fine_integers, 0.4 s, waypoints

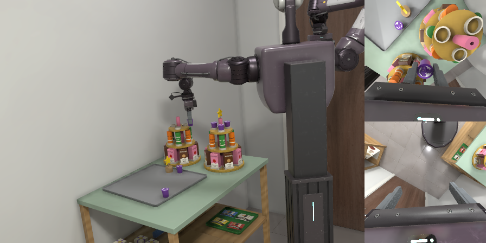R 375 -236 522, 0 0 -100, 0 100 0, 110. L 464 448 246, 0 -1 -100, 100 3 0, 34. Base. Camera -1534 467 730, 97 1 -23, -1 -99 -10
37505,-23648,52164,-13,-31406,19,11000,46428,44774,24609,21832,22549,-86,3410,0,0,0

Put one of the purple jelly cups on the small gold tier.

37517,-23661,52164,-15,-31391,26,11000,53871,47340,26231,21743,22626,-44,3050,-9,5,6
